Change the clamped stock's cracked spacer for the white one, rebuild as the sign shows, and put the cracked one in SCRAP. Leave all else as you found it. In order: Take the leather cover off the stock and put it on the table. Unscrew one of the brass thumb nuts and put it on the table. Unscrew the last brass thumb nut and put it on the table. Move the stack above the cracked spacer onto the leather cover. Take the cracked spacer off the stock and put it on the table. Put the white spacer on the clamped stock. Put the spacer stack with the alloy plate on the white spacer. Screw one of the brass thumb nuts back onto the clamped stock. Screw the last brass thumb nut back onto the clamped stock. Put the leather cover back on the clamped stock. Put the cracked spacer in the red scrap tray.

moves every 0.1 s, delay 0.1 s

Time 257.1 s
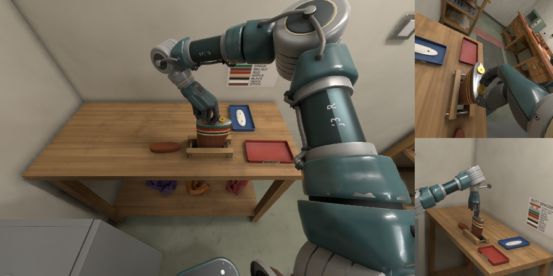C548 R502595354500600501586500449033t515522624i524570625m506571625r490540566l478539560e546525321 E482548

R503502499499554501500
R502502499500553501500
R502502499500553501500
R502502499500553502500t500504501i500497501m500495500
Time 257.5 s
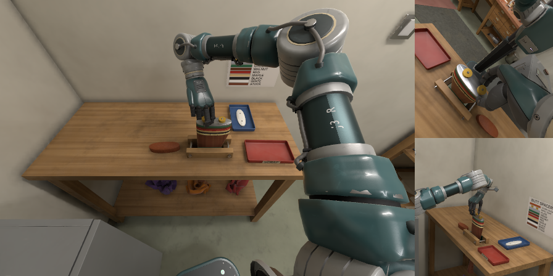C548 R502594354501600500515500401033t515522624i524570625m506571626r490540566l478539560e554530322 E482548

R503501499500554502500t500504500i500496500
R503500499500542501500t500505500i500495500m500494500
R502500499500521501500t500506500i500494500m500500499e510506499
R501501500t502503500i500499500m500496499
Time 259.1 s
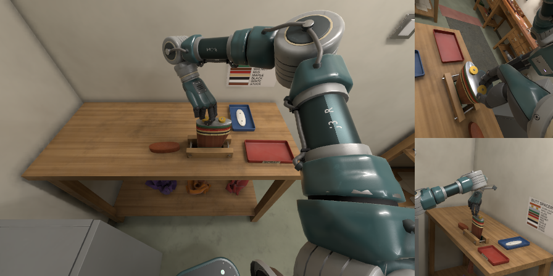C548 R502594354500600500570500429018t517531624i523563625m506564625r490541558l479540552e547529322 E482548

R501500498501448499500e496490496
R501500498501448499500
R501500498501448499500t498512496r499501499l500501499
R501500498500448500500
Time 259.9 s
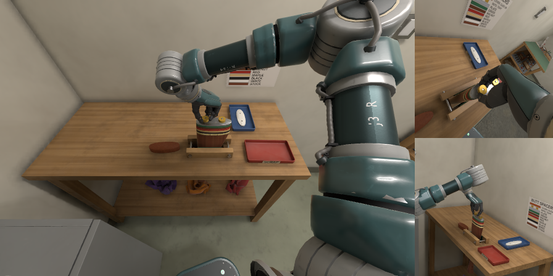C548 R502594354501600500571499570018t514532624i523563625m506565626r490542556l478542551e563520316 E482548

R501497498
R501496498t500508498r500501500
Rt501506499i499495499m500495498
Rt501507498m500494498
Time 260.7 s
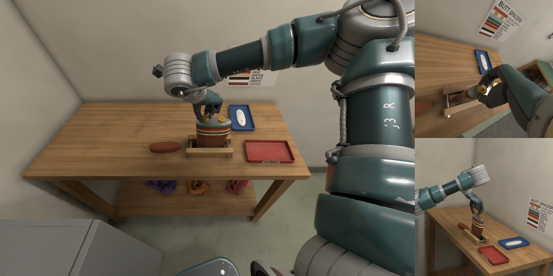C548 R502593353500600500563499578018t514532624i523563625m506565626r490543556l478542551e565520315 E482548

R497481500500497500500
R485478505500493500500
R467486512500489500500
R454496518500486500500t501507499i499496499m500496499
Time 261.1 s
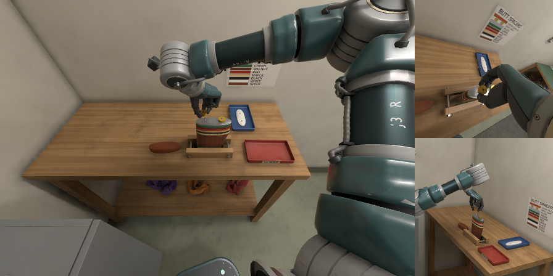C548 R497586356500600500557500582018t514531624i523563625m506565625r490543556l478542551e560518315 E482548

R450500520501485500500
R450501519501485500500t501509498m500495499
R451503518501486501500t501511497i499495498m500495498
R453511517501486501500t501512496i499494498m500494498
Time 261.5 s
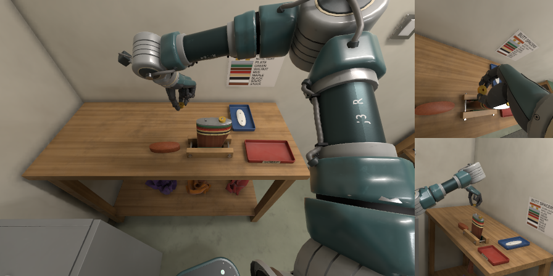C548 R478586363501600500541500591018t514530624i523563625m506565625r490543556l478542551e549519318 E482548

R458523516501485500500
R467536513500485500500
R477546509500485501500e475529508
R487552505501485501500e484531508
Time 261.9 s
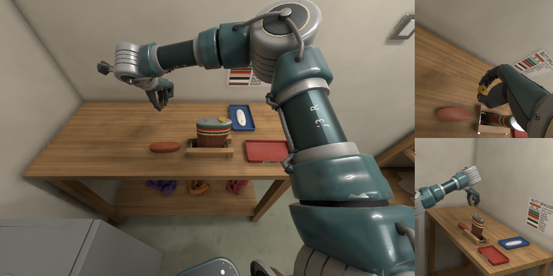C548 R458597370501600499518500598018t515531624i523563625m506565625r490543556l478542551e533529322 E482548

R495554501501486501500e491532508
R500556499501489501500e494536508
R502556500501494501500e495545508
R502550499500497500500e491544506
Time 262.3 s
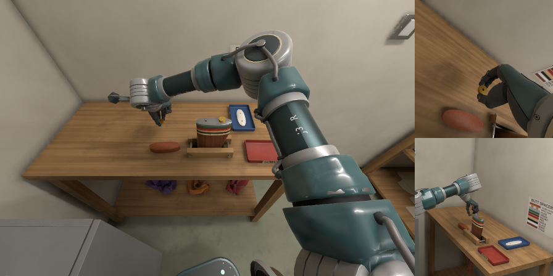C548 R455620372500600500500500600018t515531624i523563625m506565625r490543556l478542551e532543325 E482548

R502539499t501509498i499495499m500495498
R502526499t501510497i499494498m500494497
R502517498t501507498i500496498m500496498
R502508499i500496499
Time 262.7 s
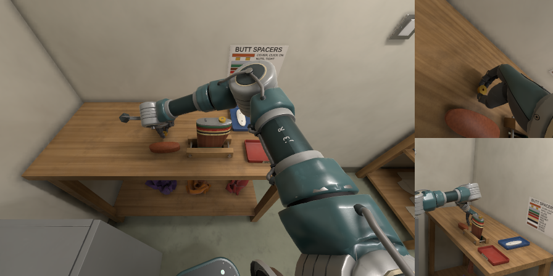C548 R455635372501600500498500600018t515530624i523562625m506564625r490543556l478542551e531552326 E482548

hold
R502503499t501509498i499496499m500496499
Rt501511497i499495498m500495498
Rt501512497i499494498m500494498
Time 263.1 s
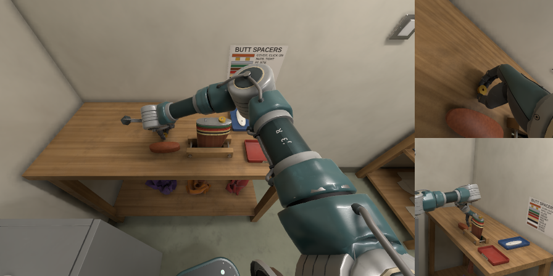C548 R455636372500600500498500600018t515530624i524562625m506564625r490543556l478542551e531552326 E482548

Rt501506498i499497499m500497499
Rt501500500i500500501m500501500
Rt500499500i500501500
Rt500498500i500502500m500502500
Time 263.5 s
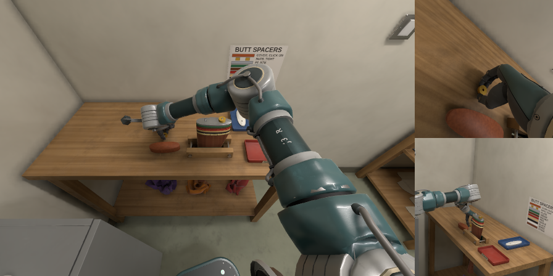C548 R455636372500600500498500600019t514530624i524563625m506565625r490543556l478542551e531552326 E482548

Rt500497500i500503500m500502500
Rt500496500i500503500m500503500
Rt500492501i500508500m500507500r500498503l500499503
Rt501491501i500509500m500508500r500497504
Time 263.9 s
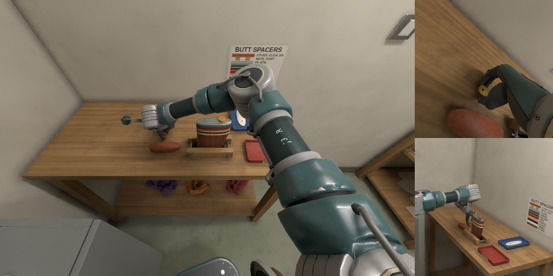C548 R455636372500600500498500600023t514528623i524565625m506567625r490543556l478542551e531552326 E482548

Rt501490502i500508501m500507501r500498507l501498506
Rt501490501i500502500m500502500l500499504
R502495498t501490501r500499503l500500503
R502483497m500499500r500500502l500500502
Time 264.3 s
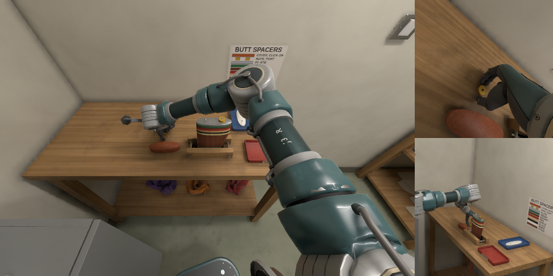C548 R455636372500600501498499600036t515524624i524574625m506574625r490540562l478540556e531552326 E482548

R502465498t500498500i500499500m500498500r500500502
R502451499t499504500r500500502
R502445499r500500502l501500501
R503444498t500504500
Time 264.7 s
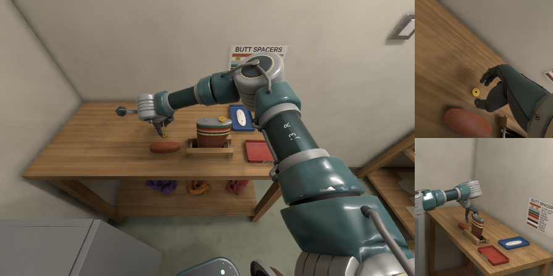C548 R455623372500600500498500600040t515517624i524572625m506573625r490540565l478540558e534544325 E482548

R507445497t500502500
R513447496l500499501
R523452493
R534459490
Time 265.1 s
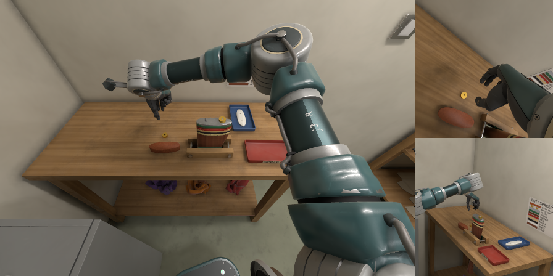C548 R458597371500600500498500600036t515521624i524572625m506572625r490540566l479539559e543530322 E482548

R543470487501500500500
R550483485
R553493484500502500500
R553498485499504500500e539499490
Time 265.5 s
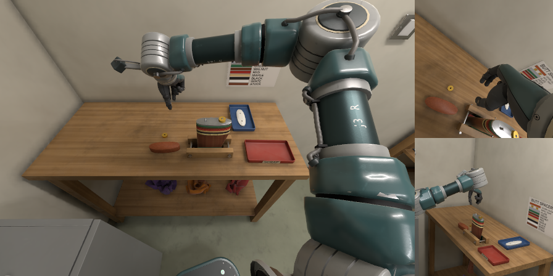C548 R474586366500600501498499600036t515521624i524572625m506572625r490540566l478539560e557525319 E482548

R545501487499515500500e520496492
R533502490499535500500
R521502493499549500500
R514502496498554500500
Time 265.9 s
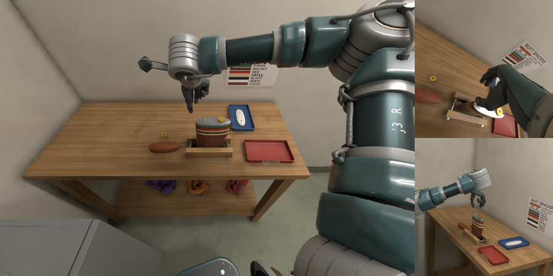C548 R492586361499600501524500597036t515521624i524572625m506572625r490540566l478539560e568523316 E482548

R512502497498555500500e454499510
R512502496499556500500e453494506
R511502496499556500500e455493503
R511501496499555500500e459497502
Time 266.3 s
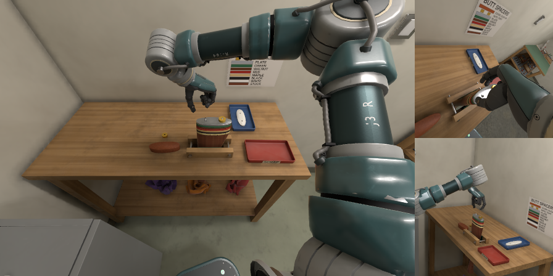C548 R498586359500600500586500551036t515521624i524572625m506572625r490540566l478539560e555520318 E482548

R511501496499555500500e468507505
R511501497500554501500e477515508
R512502497500554501500e484517509
R513501496499554500500e490514506
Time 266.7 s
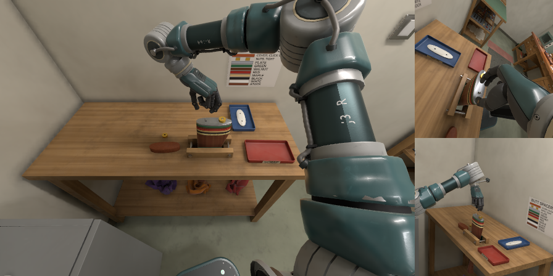C548 R502586358500600501593501463036t515521624i524572625m506572625r490540566l478539560e545521319 E482548

R512501495499555501500e497513506
R512501496500555501500
R512500496500554501500
R512500496499554501500
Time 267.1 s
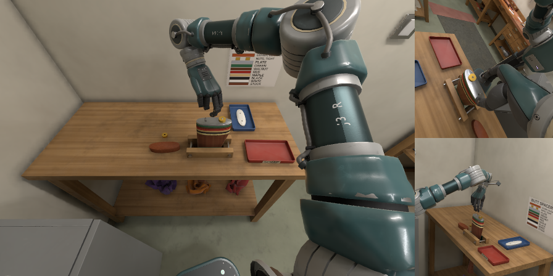C548 R506586357500600501547501412036t515521624i524572625m506572625r490540566l478539560e549523320 E482548

R512500496499554501500
R512500496500554501500
R512499496500554501500e547511490
R512500496500555502500e552516486
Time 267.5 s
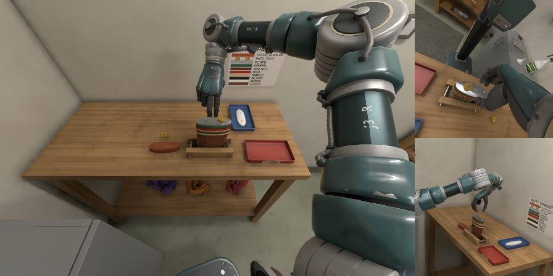C548 R510586355501600500470501405036t515521624i524572625m506572625r490540566l478539560e566525317 E482548

R512501496500555502500e551514480
R512500496500554501500e547510475
R510502496501553501500e542511474
R509506497501553502500e536513475
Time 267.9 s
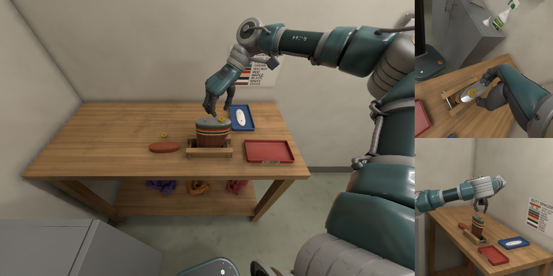C548 R514586354501600500410501456036t515521624i524572625m506572625r490540566l478539560e590530307 E482548

R507511497500548502500e527513480
R504516498500540502500e516510488
R501517498500529502500
R501514498500514501500
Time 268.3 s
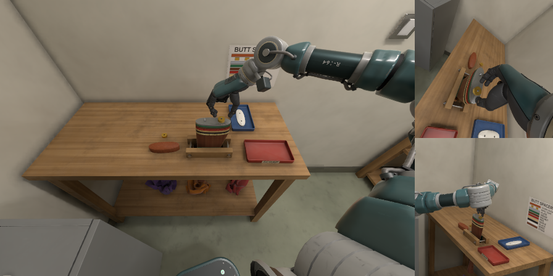C548 R516591354500600500403500524036t515521624i524572625m506572625r490540566l478539560e604536297 E482548

R502510499500504500500
hold
hold
hold
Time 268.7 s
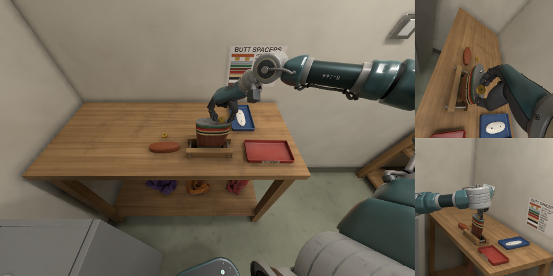C548 R516595354500600500407500536036t515521624i524572625m506572625r490540566l478539560e605536296 E482548

R501500499t500502500i500499500m500499500
Rt500505500i500493500m500493500
Rt500505500i500491500m500491500
R501501499t500505500i500496500m500496500
Rt500505500i500496500m500496500
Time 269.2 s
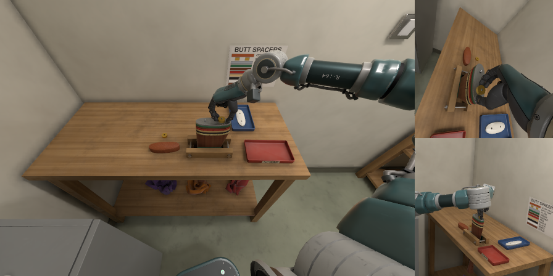C548 R516595354500600500407500536024t515526624i524565625m506565625r490540566l478539560e605536296 E482548

Rt500504500i500501500
Rt500502499i500499500m500499500
R502500499500498500500t500506498i499497499m500498499r500500498l501500498
R501500499500489500500t501509497i499495499m500496498r500500497
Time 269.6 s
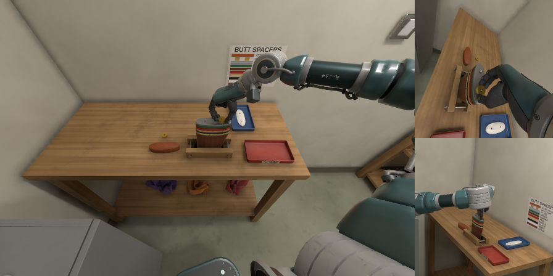C548 R516595354500600500407500536021t515529624i524565625m506564625r490540566l478539560e605536296 E482548

R501501499500478499500t500506499i499496499m500497499l501501497
R501500499500471499500t500507499i500496499m500497499r500500497
R501500499500466499500t499507498i500496499r500500497l501500497
R502501499500460499500t499509498i500495499m500495499r500500497l500500498
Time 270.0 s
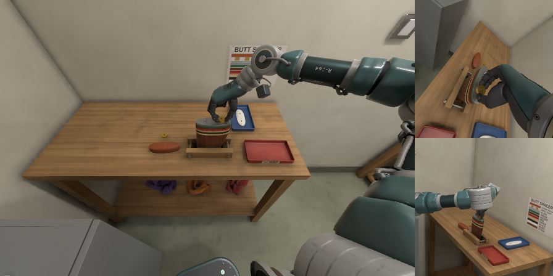C548 R516595354501600500400501496019t516530624i524564625m506563625r490540562l479540556e601539301 E482548

R502501499500455499500i499494499r500500497l500500498
R501501499500451499500m500494498r500501497l500500498
R501501498501447499500t499509498l500501498e452499533
R501501498501445499500t499511497i499494498r500501497l500501498
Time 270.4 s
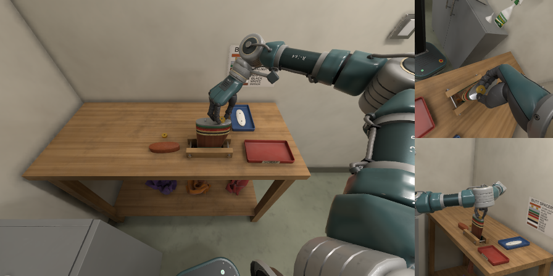C548 R516595354500600500420500439018t516530624i524564625m506562625r490540559l479540554e592540309 E482548

R502501498500444499500t499513496i499494498m500494498l500501498
R502501498500444499500r500501498
R502501499501444498500l500501499e452496517
R501501498501444498500r500502499e454488512
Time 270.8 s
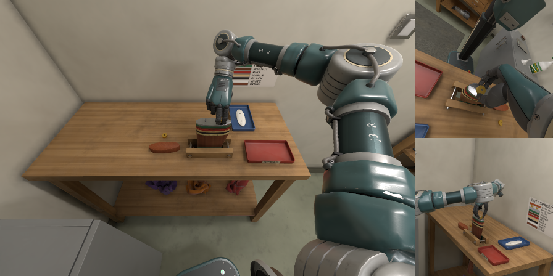C548 R516594353499600500490500400018t515530624i524563625m506562625r490541556l478541551e574539319 E482548

R501501498501444498500e458479506
R502501499501444499500
R502501499501444499500
R502501499501444499500
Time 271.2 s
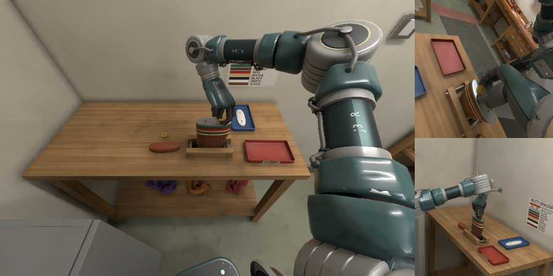C548 R517594354500600500566500425017t516530624i524563625m506562625r490543556l478542551e562532321 E482548

R501501499502444499500
R501501499502444499500e503490496
R501501499502443500500
R501501499501443500500
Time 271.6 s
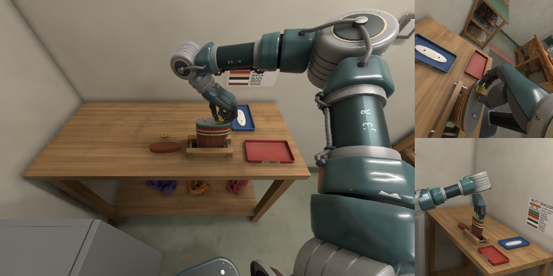C548 R517595354500600500600500507017t516531624i524564625m506562625r490543556l478542551e566527318 E482548

R501501499501443500500
R501501499502444500500e529498487
R500501499502444500500
R500501499501444500500
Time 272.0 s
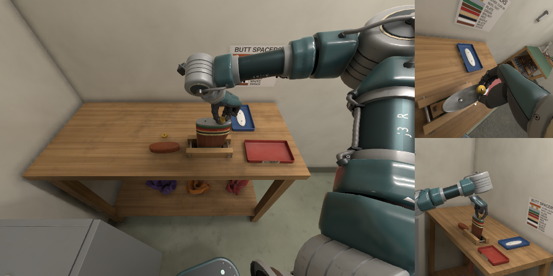C548 R517595354501600500571500571017t515531624i524564625m506563625r490543556l478542551e576526314 E482548

R501501499501444500500
R501501499502446500500e541518477
R501501498502448499500
R501500499501453499500t502510497
